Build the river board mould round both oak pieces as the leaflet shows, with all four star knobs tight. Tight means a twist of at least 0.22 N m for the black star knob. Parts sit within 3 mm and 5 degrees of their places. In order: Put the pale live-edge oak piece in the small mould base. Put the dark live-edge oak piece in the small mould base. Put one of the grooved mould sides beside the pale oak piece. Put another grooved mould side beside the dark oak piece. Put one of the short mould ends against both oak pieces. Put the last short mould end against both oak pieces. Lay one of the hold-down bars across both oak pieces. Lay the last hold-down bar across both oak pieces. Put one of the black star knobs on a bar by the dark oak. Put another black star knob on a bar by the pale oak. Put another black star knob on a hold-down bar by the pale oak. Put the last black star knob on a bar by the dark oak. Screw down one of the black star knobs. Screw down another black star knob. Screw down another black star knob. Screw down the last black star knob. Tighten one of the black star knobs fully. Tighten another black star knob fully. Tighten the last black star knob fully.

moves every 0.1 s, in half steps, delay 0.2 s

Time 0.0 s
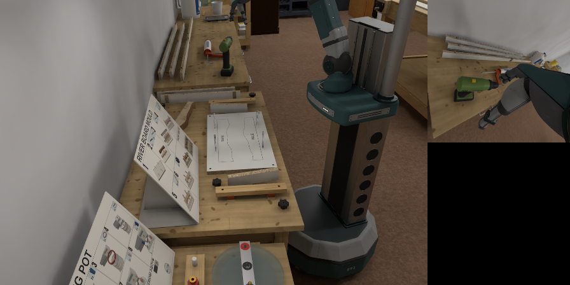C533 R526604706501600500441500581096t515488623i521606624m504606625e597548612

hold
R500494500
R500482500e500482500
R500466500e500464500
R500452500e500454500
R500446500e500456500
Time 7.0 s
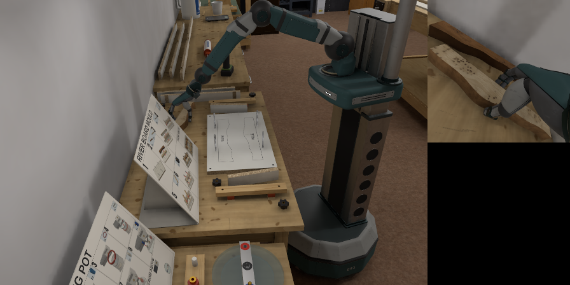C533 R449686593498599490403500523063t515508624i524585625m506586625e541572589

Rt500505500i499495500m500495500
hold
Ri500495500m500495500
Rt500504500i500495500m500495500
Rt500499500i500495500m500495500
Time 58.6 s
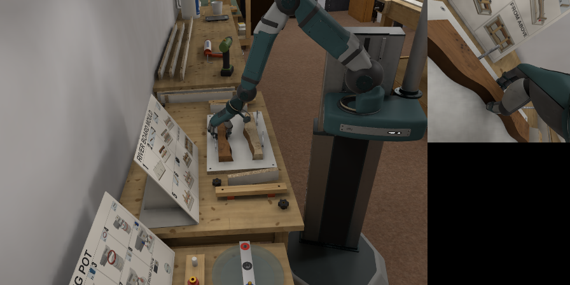C533 R495681545504596526400504500032t515519624i524567625m506566625e555548523

hold
hold
R500498500500500500500
hold
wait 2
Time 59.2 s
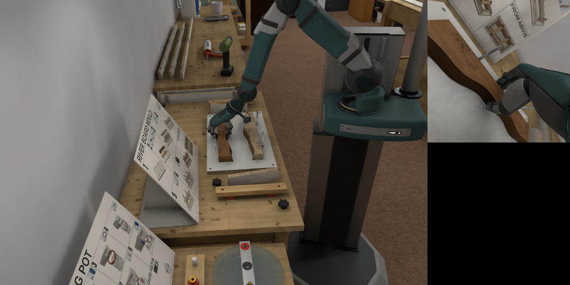C533 R495681544503596526400504500033t515519624i523567626m506567625e555548522

R501500502t501524494i499491498m500488495
R501502502t500510498i500496499m500495498
R502504503t500499500i500501500m500501500
Rt500497500i500503500m500503500
R502504503500500497500t500496500i500505500m500505500
Rt500494500i500512500m500510500
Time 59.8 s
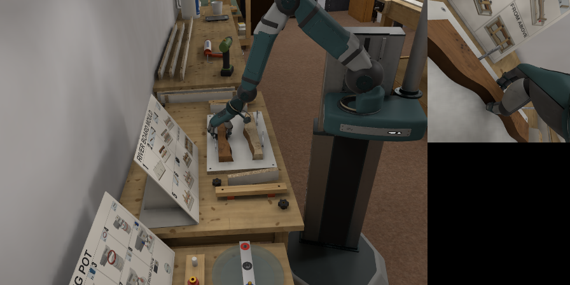C533 R495681545503596526400503500035t515517624i524567625m506568625e555548522

Rt500496500i500513500m500508500
Rt500501500i500514500
R500502503i501511500
R500492503i501508500
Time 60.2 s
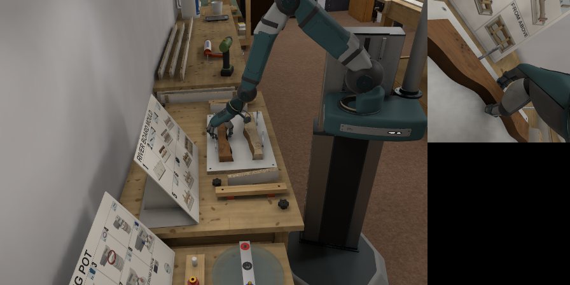C533 R495681545504596526400504500049t515512624i523575625m507577625e555548522

R500480503t500502500
R500466500i500498500
R500456500i500494500
R500460500
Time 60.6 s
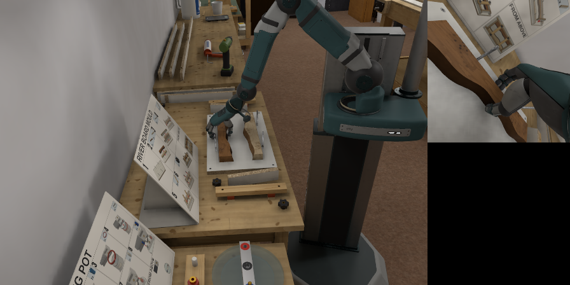C533 R495679545504596526400504500050t515515624i524584625m507577625e557545522

R500468500
R500482500
hold
hold
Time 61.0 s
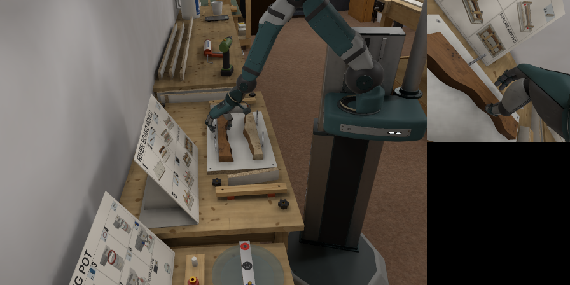C533 R495671545504596526400504500047t515516624i524578625m507577625e562541520

R486498505497506502500t500503500i500497500m500497500
R473496510494512505500t500505500i500496500m500495500
R456496515489518508500i500496500
R443496520486524511500t500504500i500496500m500496500
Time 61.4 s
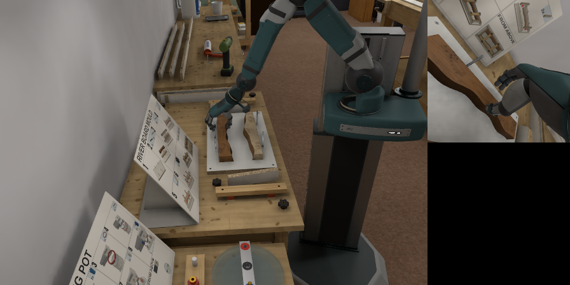C533 R493670545504597525400503503045t515517624i524577625m507576625e561542520

R435496523482526513500t500504500i500496500m500496500
R432494525483528515500m500497500
R432496525482528516500t500503499i500500501m500499500
R431496524482526516500t500510498i499496500m500495499
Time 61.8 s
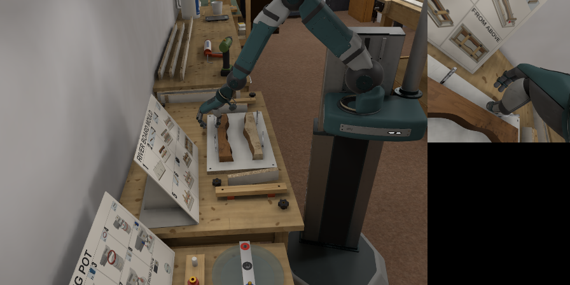C533 R481670549499599513402497520034t516522625i524572625m506571625e556546523

R431496524482526516500t500503500i500499500m500499500
R431494524481526514500t500508499i500496499m500496499
R431494524479526515500t499495501i501500500m500502501
R431496524480526517500
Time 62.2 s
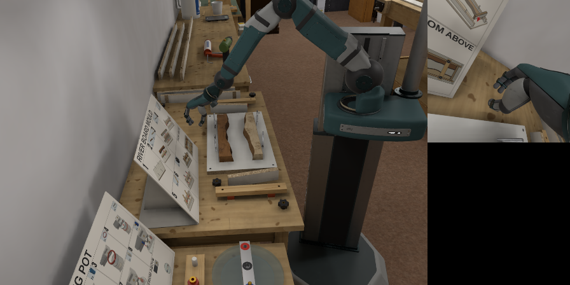C533 R465669554490600500409491540025t516528624i523569625m506568625e551553525

R432496525480526517500m500503501
R432496525479526515500
R431496524479526515500
R431498524480524517500
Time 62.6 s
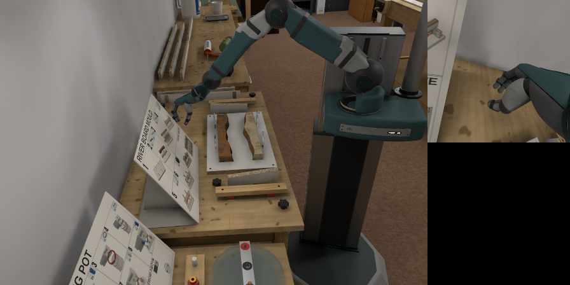C533 R450668559478597488420489559030t515524624i524569625m506569625e546561528

R432498525480524517500
R432496525479524518500
R432496525479524518500
R431498524477522517500
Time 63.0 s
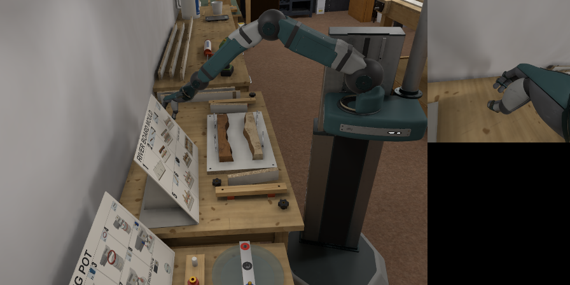C533 R434667564465591478433492574031t515524624i524569625m507570625e540573530

R437498522479520515500
R445498520483518515500
R459498515487514512500
R471500511490510507500
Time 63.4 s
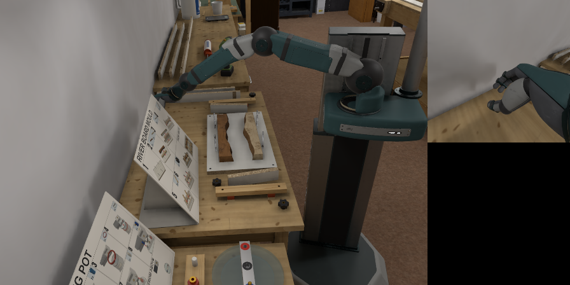C533 R419666568451582471447498585031t515524624i524569625m507570625e536587532

R485498506495506504500
R495500504500502503500
hold
hold
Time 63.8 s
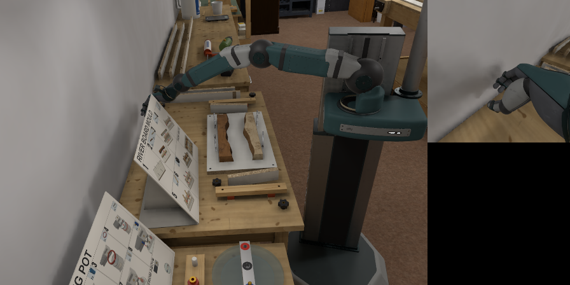C533 R414665570446578470452501588031t515524624i524569625m507570625e535593532

B500500499
B500500492
B499500479
R501498502 B499500463
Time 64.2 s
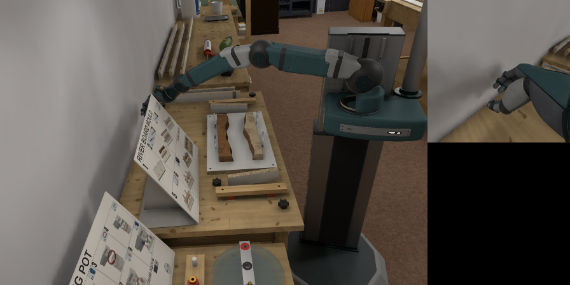C533 R414666571445578470452500588031t515524624i524569625m507570625e535593533

R502498503 B499500449
B499500438
R500500500 B498500431
B498500427
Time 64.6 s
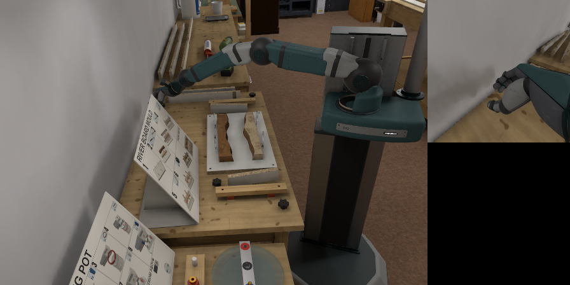C533 R422666595442578477463500593031t515524624i524569625m507570625e538592544

R501500502 B497500427
B497500430
B498500437
R500500500 B498500446
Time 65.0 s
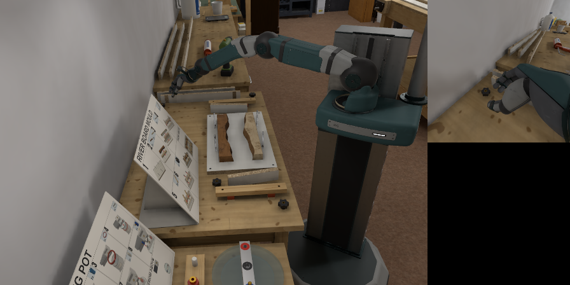C533 R444666635438578490484500599031t515524624i524569625m507570625e547593561

B498500460
R499500498 B499500474
B499500489
R498500497
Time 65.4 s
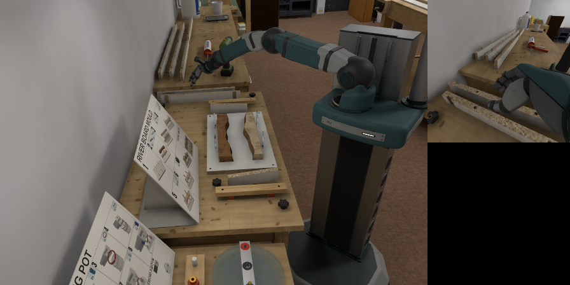C533 R463666660438578499498500600031t515524624i524569625m506570625e553593570

hold
hold
R499510498 B500500500
R499518498
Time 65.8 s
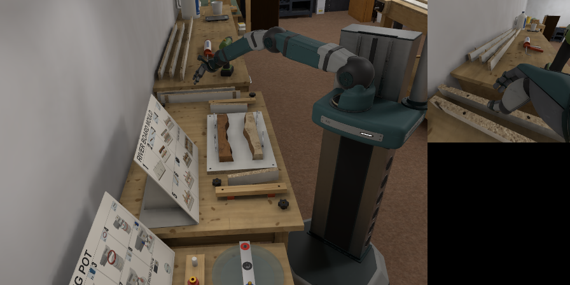C533 R465666661437578499499500600031t515524624i524569625m506570625e553593570

R499522498
R500518500
R502512499
hold
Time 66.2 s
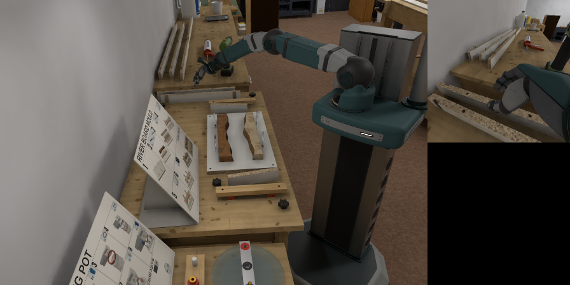C533 R465669661437578499499500600031t515524624i524569625m506570625e553596571

hold
hold
R500516500
R498534501
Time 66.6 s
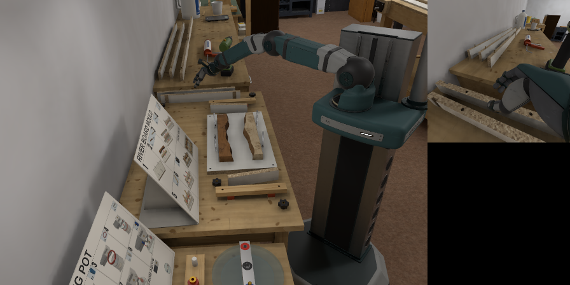C533 R465670661437578499499500600031t515524624i524569625m506570625e553596571

R500542503
R500540503
R500532500
R500524500
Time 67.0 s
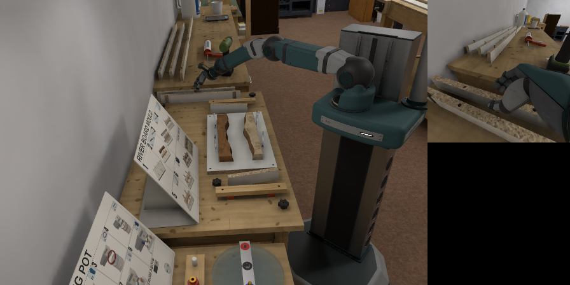C533 R465678661438578499499500600031t515524624i524569625m506570625e553603571

R500512500
R502506499
hold
Rt500505500i500496500m500495500
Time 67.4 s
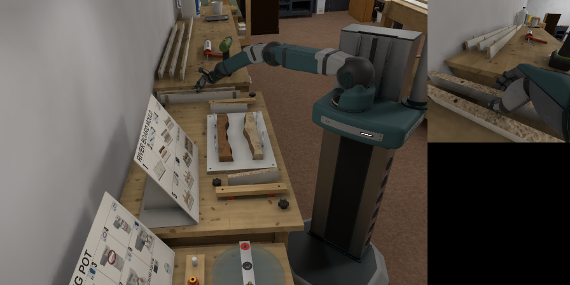C533 R464681661438578499499500600030t515524624i524569625m506570625e553606571

R500500500
Rt500505500i500496500m500495500
Rt500504500i500495500m500494500
Rt500504500m500495500
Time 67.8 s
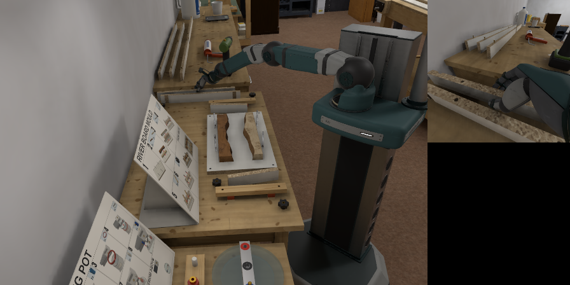C533 R465682661437578499499500600022t515529624i524566625m506565625e553607571

Rt500504500i500495500m500494500
Rt500504500i500495500m500499499
Rt500503499i499498500m500497499
Rt501514496i498495498m499493497
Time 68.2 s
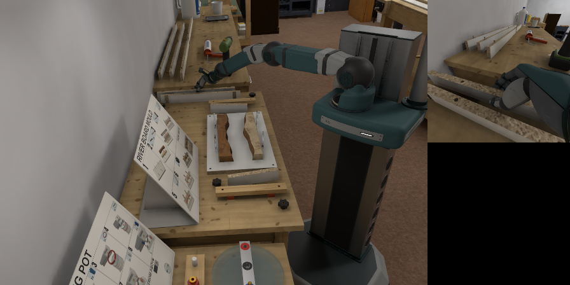C533 R465681661437578499499500600015t515531625i525561626m507561626e553606571

Rt502523491i498490496m499488495
Rt503525490i498488495m499487494
Rt503525490i498488496m499486494
hold
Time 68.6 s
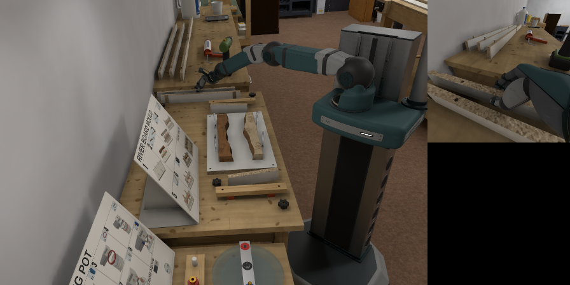C533 R464681661437578499499500600012t515533624i524561625m506561625e553607571

hold
R502480499
R502458496
R504436489
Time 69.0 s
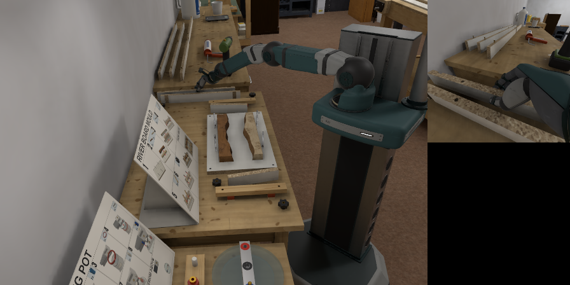C533 R465681661438578499499500600012t515533624i523561625m506560626e553605571

R509428478500498500500
R515430467
R520440453
R527452433499496498500
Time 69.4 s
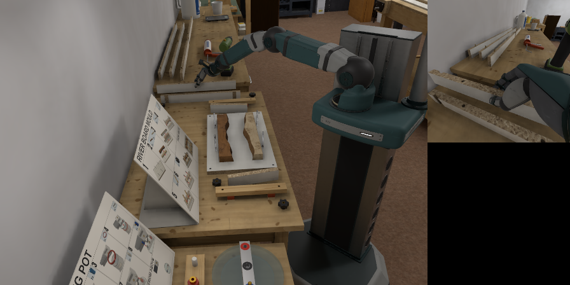C533 R467667657437578499498500600012t515533624i523561625m506560626e554587569

R534462418499496498500
R538474407500494500500
R540482403499494498500
R541486400499494498500
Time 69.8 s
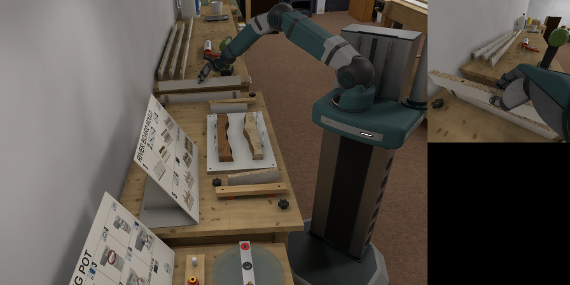C533 R474659641437578498496499600012t515533624i523561625m506560626e557566562

R540486399499494498500
R540488399499492498500t501524490i498487495
R540488399499492498500
R540486399499492498500
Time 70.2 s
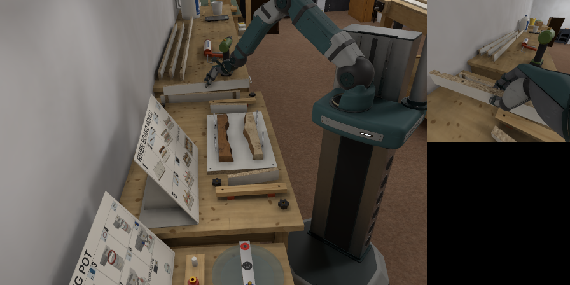C533 R483656620438578495491500600012t515533624i523561625m506560626e562551553

R541486400499492498500
R536488407500492500500
R531490417500492500500
R523492436499494498500
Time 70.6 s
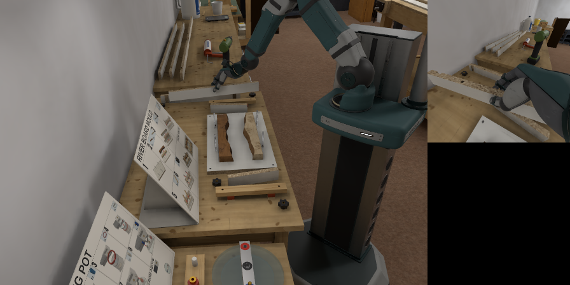C533 R492653600438578492486499599012t514533624i523560625m505560626e567541543

R514494455497496500500
R507498475
hold
hold
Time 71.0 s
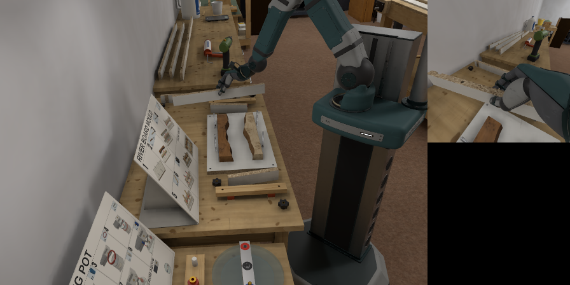C533 R496652590438578489483500599012t514533624i523560625m505560626e570537539

R499498498
hold
B497500504
B491500511
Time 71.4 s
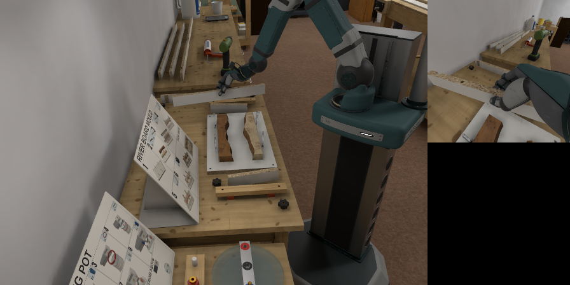C533 R496652590439578489483500599012t514533624i523560625m505560626e570537538

B484500519
B477499527
R500498500 B471499535
B465499541
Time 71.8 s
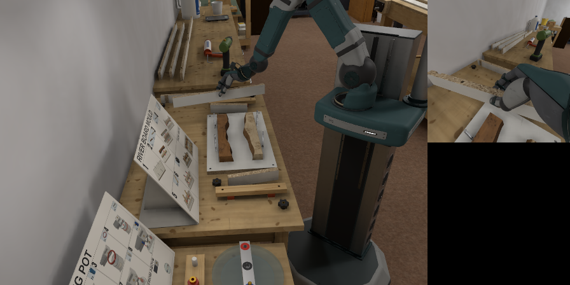C533 R496652587439578486477500597012t514533624i523560625m505560626e573537540

R500500500 B459498548
B454498556
R502498499500498500500 B450497561
B445497567
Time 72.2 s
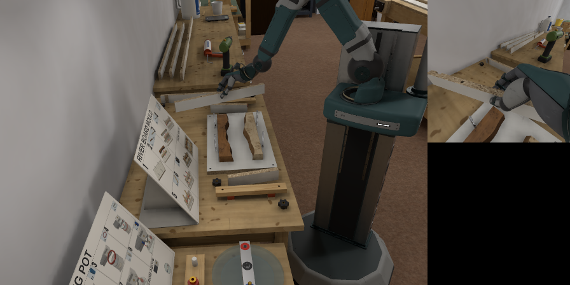C533 R498652582442578477464500593012t514533624i523560625m505560626e581537547

B441496572
R501500502500500500500 B438496575
B435495579
B434495581
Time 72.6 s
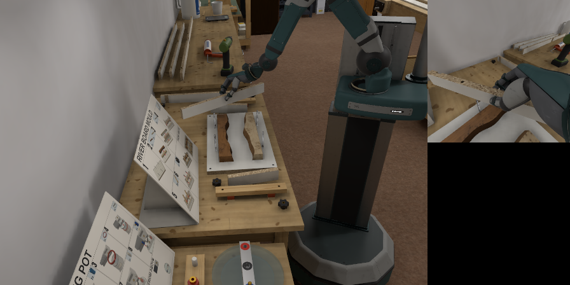C533 R503652574448578465444500583012t514533624i523560625m505560626e591537557

B433495582
B431495583
B431494584
B432494584
